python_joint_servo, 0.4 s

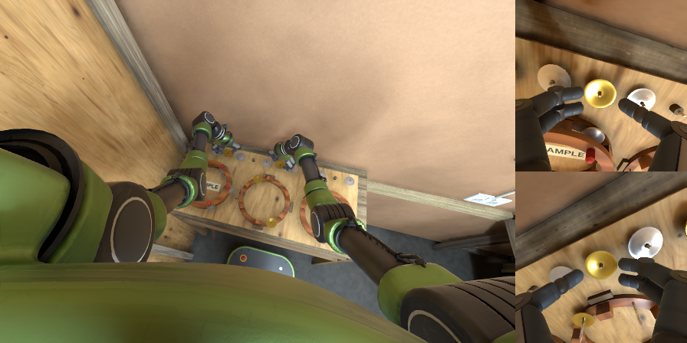R joints -20 25 53 37 -56 115, 594 25 43, -1 0 -100, -34 -94 0, 44, tips 0 -31 130, 12 30 131, -12 29 130. L joints 17 26 52 40 -85 77, 595 302 44, 0 0 -100, 17 -99 0, 44, tips 0 31 129, 12 -30 130, -12 -30 131. Torso joints 816. Base. Camera 95 17 941, 43 11 -90, 24 -97 0
right.servo_j([-0.350, 0.436, 0.931, 0.638, -0.979, 2.011])
right.gripper.move(0.044)
right.move_thumb(0.000, -0.031, 0.130)
right.move_index(0.012, 0.030, 0.131)
right.move_middle(-0.012, 0.029, 0.130)
left.servo_j([0.293, 0.446, 0.916, 0.696, -1.488, 1.344])
left.gripper.move(0.044)
left.move_thumb(0.000, 0.031, 0.129)
left.move_index(0.012, -0.030, 0.130)
left.move_middle(-0.012, -0.030, 0.131)
torso.move(0.816)
base.move(0.000, 0.000, 0.000)

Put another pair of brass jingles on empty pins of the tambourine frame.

right.servo_j([-0.350, 0.449, 0.873, 0.657, -0.941, 1.977])
right.gripper.move(0.042)
right.move_thumb(0.000, -0.029, 0.130)
right.move_index(0.012, 0.028, 0.131)
right.move_middle(-0.012, 0.028, 0.130)
left.servo_j([0.294, 0.459, 0.859, 0.699, -1.453, 1.314])
left.gripper.move(0.042)
left.move_thumb(0.000, 0.029, 0.129)
left.move_index(0.012, -0.028, 0.130)
left.move_middle(-0.012, -0.028, 0.131)
